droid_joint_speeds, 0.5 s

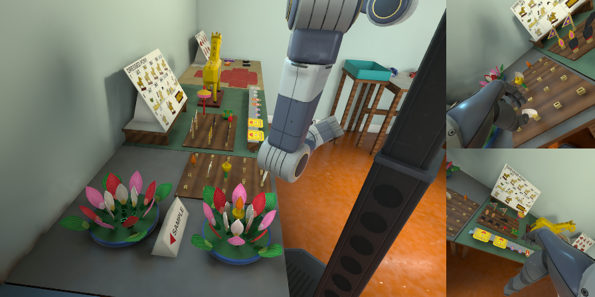R joints 0 105 98 110 -74 -103 -133, 362 -401 400, 0 0 -100, 91 42 0, 96, tips 15 -12 123, 21 106 124, 4 106 125, -13 107 122, -28 104 102. L joints -55 1 -32 78 -42 -109 123, 234 16 87, 19 15 -97, -76 -60 -24, 19, tips 15 -30 125, 24 -64 126, 7 -63 125, -10 -40 66, -21 -39 60. Torso joints 706. Base. Camera -132 666 604, 57 -63 -53, -72 -69 5

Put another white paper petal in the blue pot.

[0.00, 0.00, 0.00, 0.00, 0.00, 0.00, 0.00, 0.00, 0.000, 0.000, 0.000, 0.000, 0.000, 0.000, 0.000, 0.000, 0.000, 0.000, 0.000, 0.000, 0.000, 0.000, 0.000, 0.03, -0.01, 0.02, -0.16, 0.03, 0.17, 0.07, 0.80, 0.000, 0.000, 0.000, 0.000, 0.000, 0.000, 0.000, 0.000, 0.000, 0.000, 0.000, 0.000, 0.000, 0.000, 0.000, 0.000, 0.000, 0.000, 0.000]
